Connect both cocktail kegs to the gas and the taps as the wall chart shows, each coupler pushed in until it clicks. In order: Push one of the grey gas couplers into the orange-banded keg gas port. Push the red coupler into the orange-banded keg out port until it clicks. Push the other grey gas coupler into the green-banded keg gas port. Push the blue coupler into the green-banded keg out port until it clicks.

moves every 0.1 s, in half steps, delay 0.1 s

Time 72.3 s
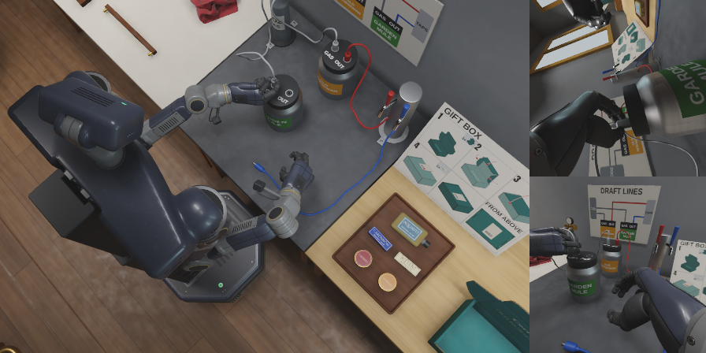C573 R490840362475579556569474567030t515524624i524569625m506570625r490540566l478539560e422846297 L477832425564529571423521560009t513462623i525438627m507437627r490457555l478458551e361848376

Lt504475489m498518492
R499500503 Lt504477490i497517494m499516493
R495508504497500499500 L499510507t502489497i499508498m500508498
R487520506495498498500 L498506505t501500500i500499500m501500500
R476538509490498498500 L497506504t500502500i499498500m500498500
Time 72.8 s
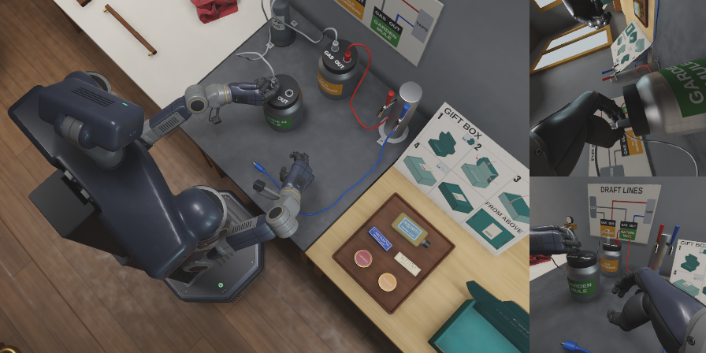C573 R490842362475580555569475568030t515524624i524569625m506570625r490540566l478539560e422845296 L478832425564530571423521560011t512463624i525437627m507437627r490457555l478458551e361848376

R463556511485498496500 L499502503t500503500i499497500m500497500
R452574512479498497500 L496496495t500504500i499497500m501497500
R444588513476498496500 L489488487t501509500i499493499m500494499r500501502l500501501
R443586512477498493500 L479478475t502508500i499496498m500495498r500502506l501502505
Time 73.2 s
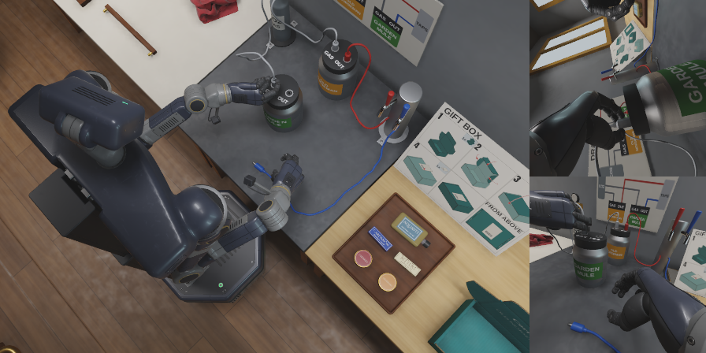C573 R482856364476587544567483572030t515524624i524569625m506570625r490540566l478539560e415841288 L477832425563531571422520560018t512466624i524433627m507433627r490457555l478458551e361848376

R449576509480496494500 L470468466t502503501i500502499m499503499r500501505l500502504
R463556507485498496500 L464450466498500501500t502508500i500497499m500497499r500501507l501502506
R478536504490498498500 L459430475496500502500t501515501i500488500m500489500
R487518502 L456414488495500503500t501519500i500483500m500483499r500501504l501501504
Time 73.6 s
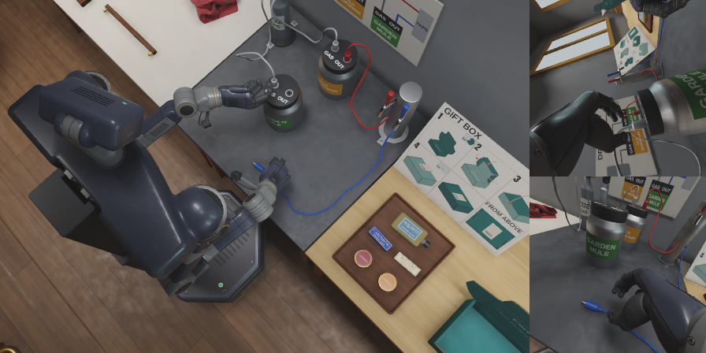C573 R472871366478593531566491575030t515524624i524569625m506570625r490540566l478539560e410836280 L470823418563532571422520560030t515475624i524430625m506430626r490459563l478461556e358847372

L454402493493500503500t500514500
L462412496493500503500
L471436496495500503500m500498500r500500501
L483464497496500502500
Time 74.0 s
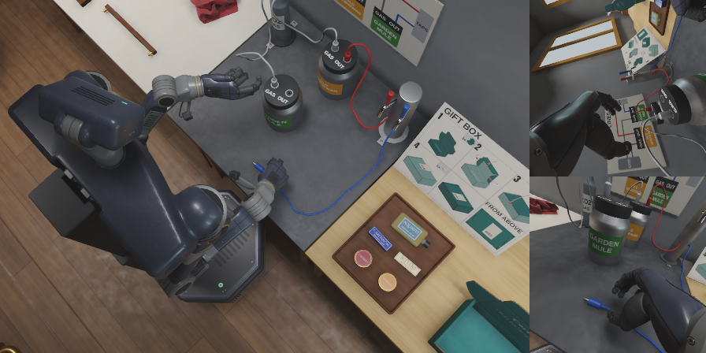C573 R471872366478593530565492575030t515524624i524569625m506570625r490540566l478539560e409835279 L462804416562536569422521559062t515491624i524415626m506415625r490460565l479461559e365849383

hold
hold
hold
R496508502 L489502510498500501500
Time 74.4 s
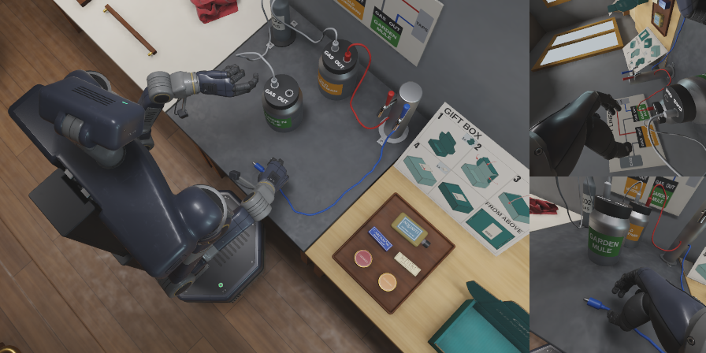C573 R471872366478593530565492575030t515524624i524569625m506570625r490540566l478539560e409835279 L460801416562537569422522559063t515492624i524415626m506414625r490460566l479461559e369849389

R492516506 L478508524493500503500
R486528511499502498500 L461516543487500506500
R484536517 L445520562484500508500
R482540518 L433524579479500508500
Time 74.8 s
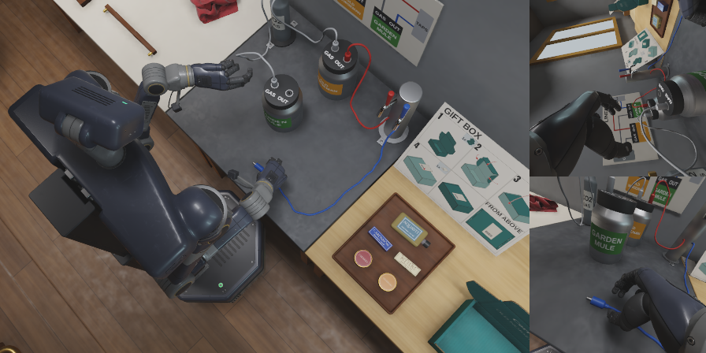C573 R470877368479593529566491575030t515524624i524569625m506570625r490540566l478539560e409835279 L454804423561544566421523557063t515492624i524415626m506414625r490460566l479461559e368849387

R482540518t500503500i500497500m500496500 L427528588476502509500e499496529
R486532513t500504500i500496500m500495500 L422530591474502510500e497494548
R490520507m500495500 L421530589477500511500
R495508503t500503500i500496500m500495500 L429526579478500510500
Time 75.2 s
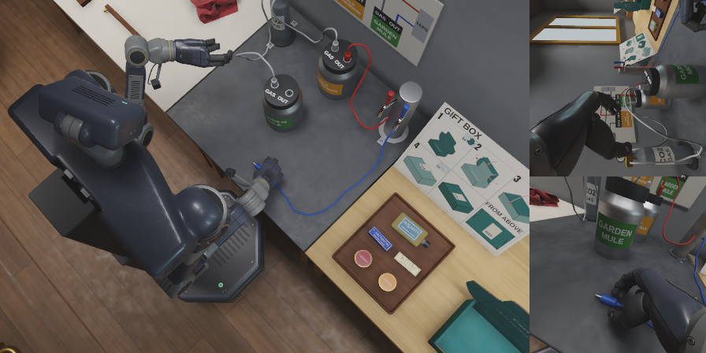C573 R467884371479593530566491575024t515527624i524566625m506566625r490540566l478539560e409835279 L438811442558559556420527553063t515492624i524415626m506414625r490460566l479461559e368848393

R496508500i500496500m500495500 L440522569480500510500
Rt500502500i500496500m500495500 L458516551486500507500
Rt500503500i500496500m500495500 L474510530491500504500
Ri500496500m500495500 L488504512
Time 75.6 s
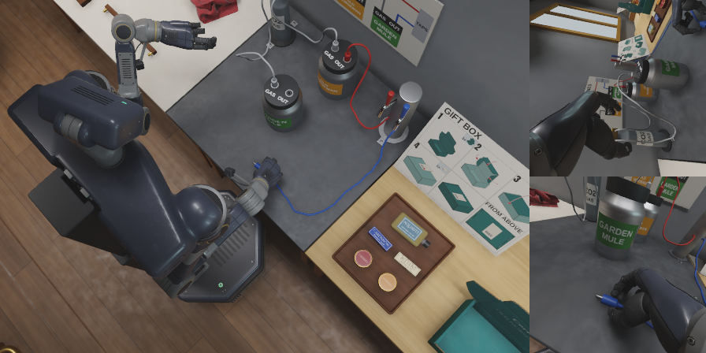C573 R467884372479593530566491575018t515528624i524562625m506562625r490540566l478539560e409835279 L426815456555569548419530550063t515492624i524415626m506414625r490460566l479461559e366846403

Rt500504500i500496500m500495500
Rt500499500i499500500m500495500
Ri500501500m500495500
Rm499494500
